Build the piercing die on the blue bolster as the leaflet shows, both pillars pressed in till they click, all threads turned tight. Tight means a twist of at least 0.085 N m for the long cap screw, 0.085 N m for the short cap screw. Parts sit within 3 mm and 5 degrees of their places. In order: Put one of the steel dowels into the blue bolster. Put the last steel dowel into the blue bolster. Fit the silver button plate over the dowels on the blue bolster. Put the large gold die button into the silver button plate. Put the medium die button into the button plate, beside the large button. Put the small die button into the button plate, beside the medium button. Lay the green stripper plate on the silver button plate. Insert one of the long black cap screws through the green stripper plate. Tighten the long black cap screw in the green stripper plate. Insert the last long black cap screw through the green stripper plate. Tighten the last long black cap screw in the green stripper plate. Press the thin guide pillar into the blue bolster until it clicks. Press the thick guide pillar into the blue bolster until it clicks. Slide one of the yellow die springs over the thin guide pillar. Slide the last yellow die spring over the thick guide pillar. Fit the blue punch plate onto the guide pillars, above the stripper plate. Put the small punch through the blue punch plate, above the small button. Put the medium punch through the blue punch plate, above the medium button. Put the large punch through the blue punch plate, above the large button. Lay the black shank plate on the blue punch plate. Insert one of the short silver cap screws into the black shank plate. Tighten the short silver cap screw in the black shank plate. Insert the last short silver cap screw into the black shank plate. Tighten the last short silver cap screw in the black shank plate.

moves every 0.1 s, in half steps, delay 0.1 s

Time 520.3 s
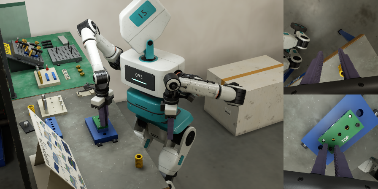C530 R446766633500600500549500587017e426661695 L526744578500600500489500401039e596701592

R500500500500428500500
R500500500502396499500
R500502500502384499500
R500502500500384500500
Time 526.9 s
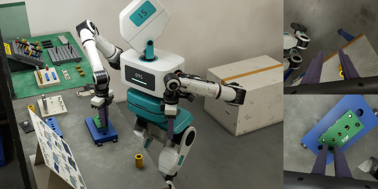C530 R446766633500600500550500587018e424663695 L526744578500600500489500401039e596701592

R500500500500450500500
R500500500500408500500
R500500500500388500500
R500500500500384500500
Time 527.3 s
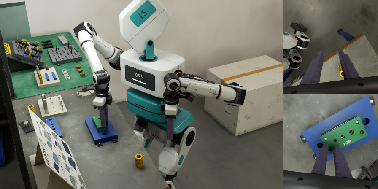C530 R447766633500600500516500599017e420665695 L526744578500600500489500401039e596701592

R500500500500384500500
R500500500500384500500e467532498
R500500500500384500500
R500500500500384500500
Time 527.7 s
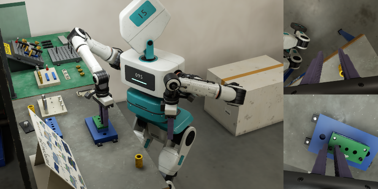C530 R446766634500600500434500575017e411673694 L526744578500600500489500401039e596701592

R500502500502384499500e475532495
R500502500502384499500
R500500500500384500500
R500500500500386500500
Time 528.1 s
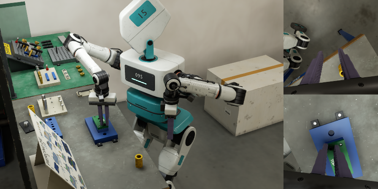C530 R446766634500600500400500497017e406680693 L526744578500600500489500401039e596701592

R500500500500384500500e485526496
R500500500502384499500
R500500500502384499500
R500500500502384499500e488526496
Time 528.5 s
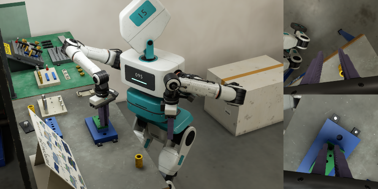C530 R446766634500600500438500422017e402687692 L526744578500600500489500401039e596701592

R500500500500384500500
R502500499500384500500
R500502500500384500500
R500500500500384500500e493520497
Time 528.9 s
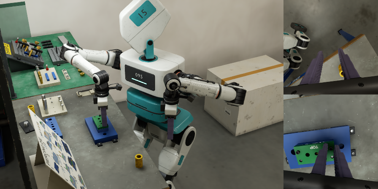C530 R447766633500600500520500402017e399693691 L526744578500600500489500401039e596701592

R500500500502384499500
R500500500500384500500
R500502500500384500500e495518496
R500500500500384500500
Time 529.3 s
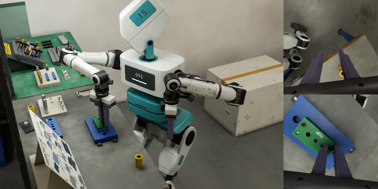C530 R446766633500600500588500453017e397698691 L526744578500600500489500401039e596701592

R502500499500384500500
R500500500501392502483
R500500500500432500500
hold
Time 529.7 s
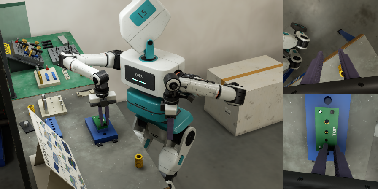C530 R446766633500600500593500536017e397703689 L526744578500600500489500401039e596701592

hold
hold
hold
R500500500500508500500
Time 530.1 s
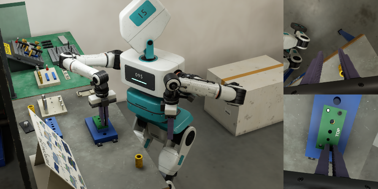C530 R446766633500600500589500545008e396703690 L526744578500600500489500401039e596701592

R500500500500548500500e504484502
R500500500500592500500
R500500500501612502500
R500500500501616502500
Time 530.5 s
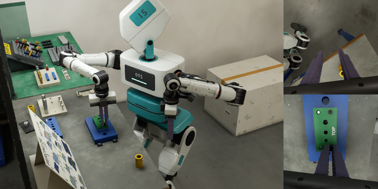C530 R446766633500600500599500511008e397701690 L526744578500600500489500401039e596701592

R500500500500616500500e506476506
R500500500498616501500
R500500500498616501500
R500500500500616500500
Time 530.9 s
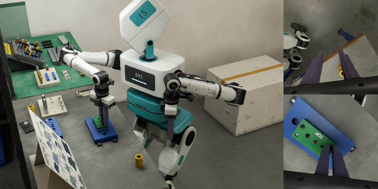C530 R446766633500600500572500431008e398696691 L526744578500600500489500401039e596701592

R500500500500616500500e509474503
R500500500500616500500
R500500500500616500500
R500500500500616500500e512472507
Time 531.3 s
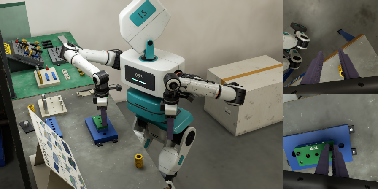C530 R446766633500600500493500400008e400691692 L526744578500600500489500401039e596701592

R500500500498616501500
R500500500498616501500
R500500500500616500500e517468503
R500500500500616500500
